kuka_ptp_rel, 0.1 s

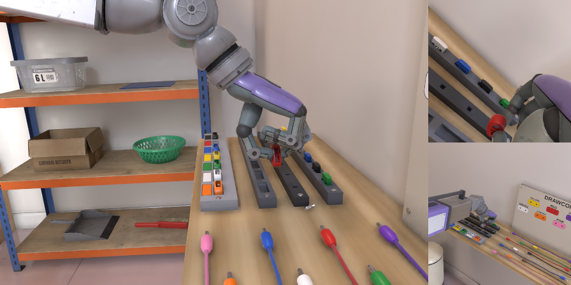R joints -19 76 132 -10 -40 10, 721 219 48, 1 -7 -100, 97 23 0, 0, tips 17 37 103, 19 61 104, 7 34 78, -8 29 71, -17 31 63. Torso joints 697. Base. Camera 740 -242 212, -22 94 -28, 98 21 -5

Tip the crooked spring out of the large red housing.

PTP_REL {A1 -2.57, A2 -0.08, A3 -0.2, A4 -5.69, A5 -1.89, A6 3.76}
SET_thumb({thumb_x 0.0, thumb_y 1.0, thumb_z -1.0})
SET_index({index_x 0.1, index_y -1.2, index_z -0.2})
SET_middle({middle_x 0.0, middle_y 0.0, middle_z -1.2})
SET_ring({ring_x 0.0, ring_y 0.0, ring_z -1.2})
SET_little({little_x 0.0, little_y -0.9, little_z -1.3})
